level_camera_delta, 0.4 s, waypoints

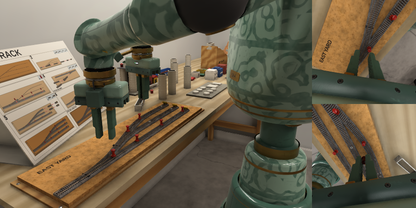R -47 232 797, -1 100 0, -73 -1 68, 9. L -125 250 550, 0 100 0, 97 0 -23, 21. Base. Camera 318, -1 31 95, 100 3 0

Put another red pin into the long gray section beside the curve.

R518533467500480499491 L500500500 B500500500
